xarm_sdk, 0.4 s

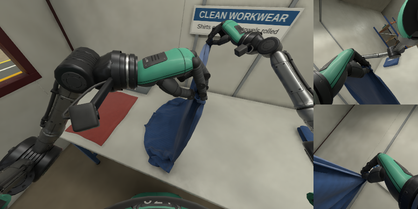R 657 -238 1259, 72 40 -57, 50 29 82, 0, tips 12 36 125, 23 44 124, 7 51 127, -10 43 56, -22 42 51. L 281 -91 1258, 10 -70 -70, -10 70 -71, 0, tips 14 -40 124, 24 -49 125, 7 -49 126, -10 -43 56, -22 -42 51. Base. Head 0 43. Camera 98 0 1408, 71 0 -71, 0 -100 0
right.set_servo_cartesian([657.4, -238.0, 1259.5, 125.0, 0.4, 119.4])
right.set_gripper_position(0)
right.move_thumb(11.8, 36.0, 125.2)
right.move_index(22.9, 44.0, 123.5)
right.move_middle(7.2, 50.9, 127.3)
right.move_ring(-9.9, 43.1, 55.9)
right.move_little(-21.6, 41.7, 50.8)
left.set_servo_cartesian([280.6, -90.7, 1257.8, -134.7, 0.1, -172.0])
left.set_gripper_position(0)
left.move_thumb(13.9, -40.3, 124.3)
left.move_index(24.4, -48.7, 125.2)
left.move_middle(6.6, -49.0, 126.4)
left.move_ring(-9.7, -42.7, 56.0)
left.move_little(-21.7, -41.6, 51.1)
base.move(0.0, 0.0, 0.0)
head.move(0.1, 43.1)

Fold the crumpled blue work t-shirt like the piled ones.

right.set_servo_cartesian([657.3, -237.6, 1259.0, 125.0, 0.5, 119.4])
right.move_thumb(21.6, 83.0, 97.8)
right.move_index(15.5, 26.4, 112.7)
right.move_middle(2.6, 25.6, 110.6)
right.move_ring(-10.0, 43.4, 55.7)
right.move_little(-20.9, 41.5, 51.1)
left.set_servo_cartesian([280.6, -90.2, 1258.0, -134.7, 0.1, -172.0])
left.move_thumb(21.2, -83.2, 98.1)
left.move_index(16.5, -26.7, 113.2)
left.move_middle(2.8, -26.2, 110.6)
left.move_ring(-9.8, -42.9, 55.9)
left.move_little(-21.4, -41.4, 51.3)
base.move(-9.6, -23.2, 0.0)
head.move(-0.1, 43.0)
